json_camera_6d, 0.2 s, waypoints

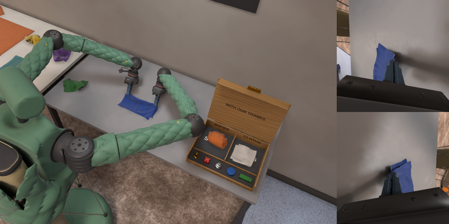R -82 -52 1859, -27 89 37, -37 26 -89, 2. L -268 -128 1910, -27 89 37, 37 -26 89, 2. Base. Camera 2258, 4 -63 -78
{"right": {"position": [-0.082, -0.052, 1.859], "rotation": [0.889, 0.378, -0.258, -0.370, 0.262, -0.891], "gripper": 0.002}, "left": {"position": [-0.268, -0.128, 1.910], "rotation": [-0.892, -0.371, 0.258, 0.366, -0.258, 0.894], "gripper": 0.002}, "base": [0.000, 0.000, 0.000]}

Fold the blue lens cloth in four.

{"right": {"position": [-0.076, -0.055, 1.876], "rotation": [0.889, 0.376, -0.262, -0.353, 0.198, -0.914], "gripper": 0.000}, "left": {"position": [-0.262, -0.132, 1.927], "rotation": [-0.892, -0.372, 0.256, 0.348, -0.205, 0.915], "gripper": 0.000}, "base": [0.000, 0.000, 0.000]}
